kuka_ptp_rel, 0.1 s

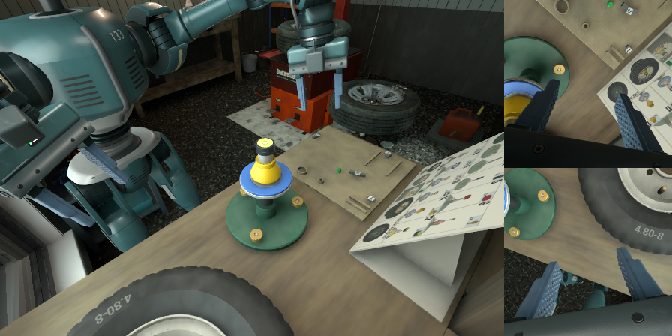R joints 100 63 -77 125 -81 87 -130, 398 -200 288, 25 22 -94, 25 -96 -16, 62. L joints 116 40 -108 85 -78 82 -33, 555 223 283, 20 -2 -98, 95 25 19, 62. Torso joints 436. Base. Camera 713 -259 526, -45 60 -66, 83 56 -6

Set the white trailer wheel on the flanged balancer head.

R: PTP_REL {A1 0.80, A2 1.43, A3 -1.63, A4 -3.70, A5 0.98, A6 0.66, A7 0.56}
L: PTP_REL {A1 -0.53, A2 -2.91, A3 0.47, A4 -0.59, A5 -0.84, A6 -1.79, A7 0.90}
